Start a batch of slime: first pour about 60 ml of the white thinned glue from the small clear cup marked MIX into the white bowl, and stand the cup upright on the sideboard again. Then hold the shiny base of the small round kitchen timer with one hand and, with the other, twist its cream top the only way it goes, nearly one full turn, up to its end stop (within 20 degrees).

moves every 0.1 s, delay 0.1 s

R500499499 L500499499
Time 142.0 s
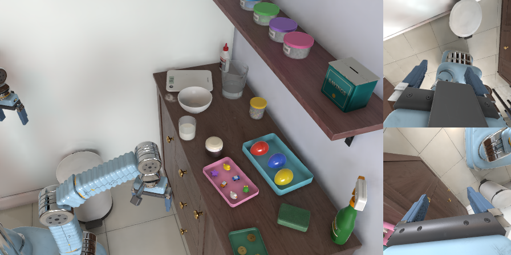C544 R468749410500600500402500521094e398726393 L316749511500600500598500480094e285731450

R500498505501497499500
R501497514502493497500
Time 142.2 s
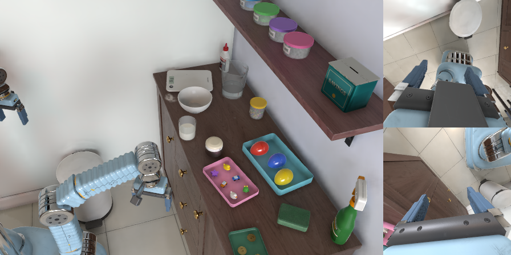C544 R468749410500600500402500521094e398726393 L316749511500600500598500480094e285731450

R501496525503486493500
R502495533504479490500
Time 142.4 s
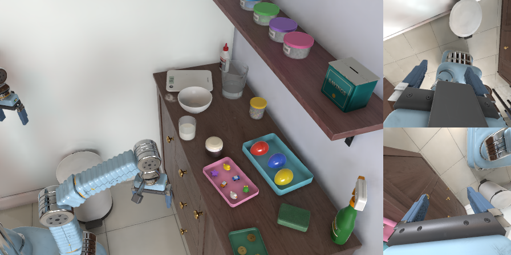C544 R468748414503600501401502514094e398726393 L316749511500600500598500480094e285731450

R503494538504474486500
R504493538504471484500
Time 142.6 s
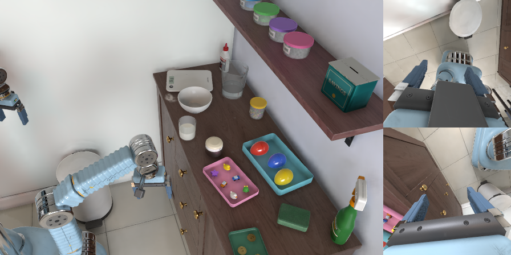C544 R469748421510599505400510498094e397726392 L316749511500600500598500480094e285731450

R504493537503469483500e490501491
R504494534501470482500
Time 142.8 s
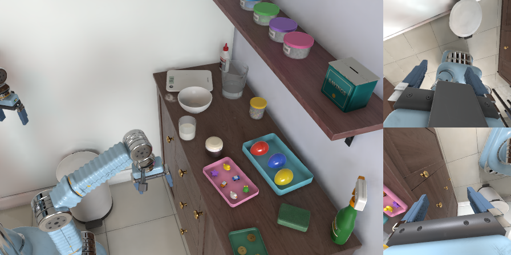C544 R469746429520597511405521478094e396726390 L316749511500600500598500480094e285731450

R504494533500470481500
R503493532498471480500
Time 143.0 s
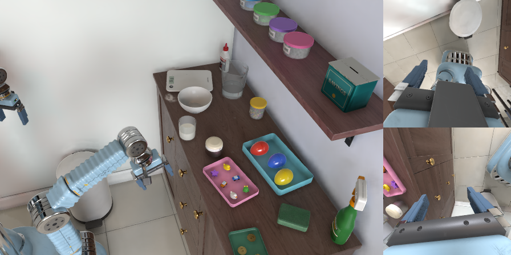C544 R470746436529594516415533459094e394726388 L316749511500600500598500480094e285731450

R504493531497471479500
R504493530496472478500
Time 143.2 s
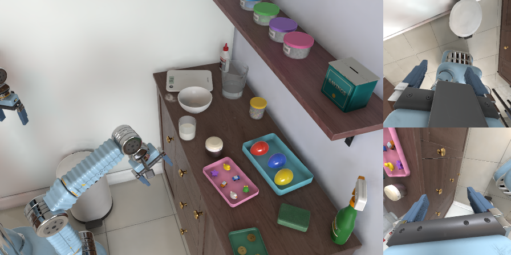C544 R471745442538590521430543442094e393727386 L316749511500600500598500480094e285731450

R503493529494473478500
R503493529493475477500e496502493
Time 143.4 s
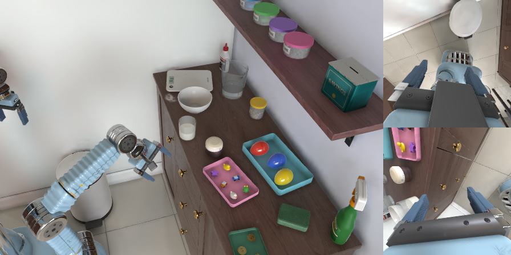C544 R472744449546584527450550429094e393727383 L316749511500600500598500480094e285731450

R503493530492476476500e496502495
R503493530491477476500e498502496
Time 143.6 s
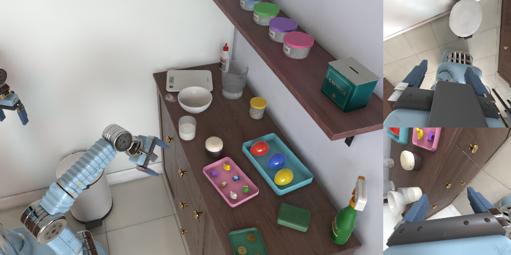C544 R472742455555578531472552419094e392728381 L316749511500600500598500480094e285731450

R503493531489477475500e501501498
R503492531488479475500e501500500
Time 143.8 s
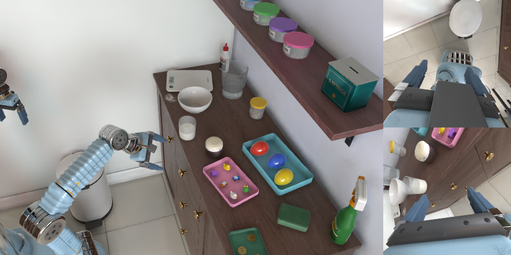C544 R473741461562570535494549413094e392728380 L316749511500600500598500480094e285731450

R503492533487480474500
R503492535486482473500
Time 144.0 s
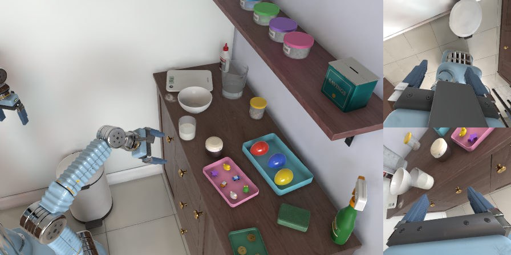C544 R473740468568562539516540410094e392728381 L316749511500600500598500480094e285731450

R503492536486484474500
R502491537486486475500
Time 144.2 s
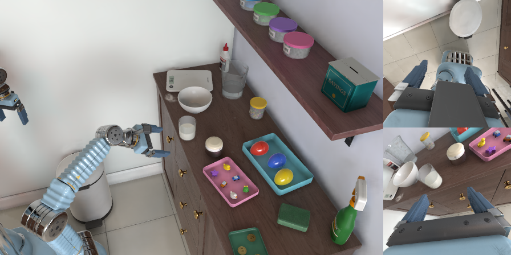C544 R474739475574552542534526409094e393728382 L316749511500600500598500480094e285731450

R502492534489489479500
R501493528492492484500
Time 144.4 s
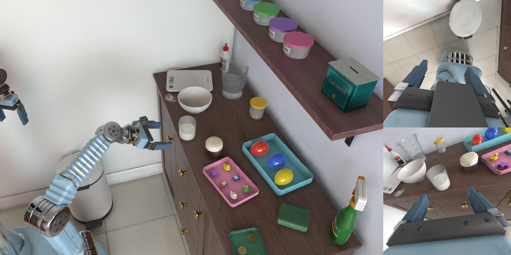C544 R474737483578544545545510411094e394727385 L316749511500600500598500480094e285731450

R501495517496496491500
R500497507 L499498499
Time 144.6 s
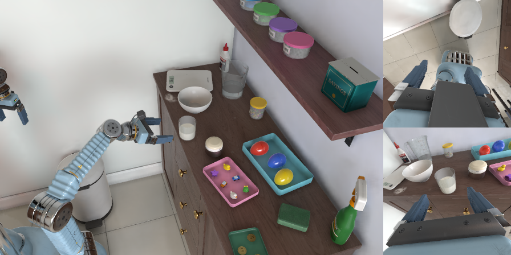C544 R474736487580539546549503413094e395726388 L316749511500600500598500480094e285731450

hold
R500499499500500500500
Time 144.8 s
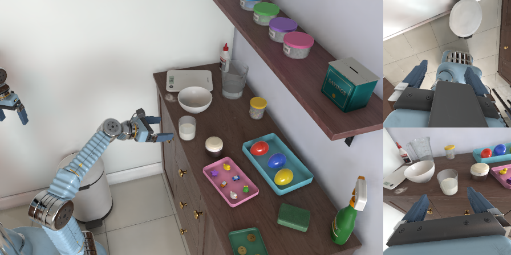C544 R474736489580537547550500413094e396726389 L316749511500600500598500480094e285731450

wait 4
R500497498
Re497500501
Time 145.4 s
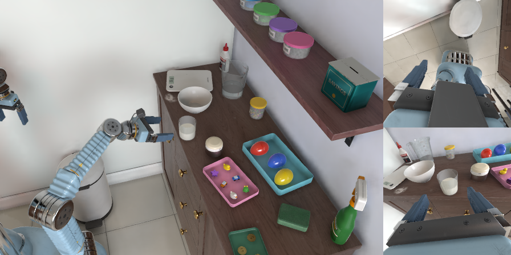C544 R475736489580537547550500414094e396726390 L316749511500600500598500480094e285731450

hold
hold
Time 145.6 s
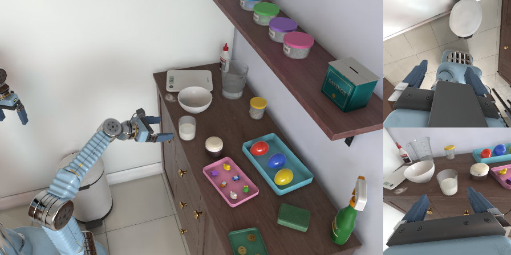C544 R475736489580537547550500413094e395726390 L316749511500600500598500480094e285731450

R500499499
R505501501
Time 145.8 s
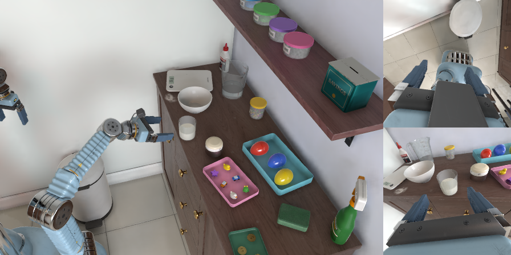C544 R475736489580537547550500413094e395726390 L316749511500600500598500480094e285731450

R512504505
R523511511
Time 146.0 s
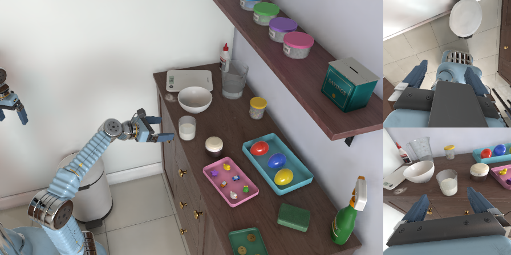C544 R476736490580537546550500413094e395726390 L316749511500600500598500480094e285731450

R532515515500499500496
R536519517
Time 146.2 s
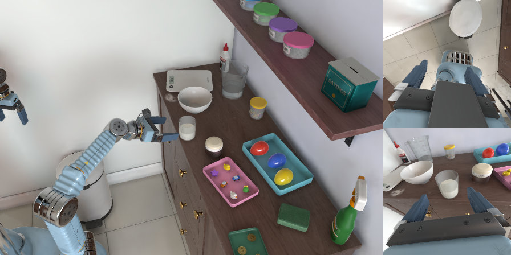C544 R479738492580537547550500413094e399726392 L316749511500600500598500480094e285731450

R535519517500499500495
R528517514
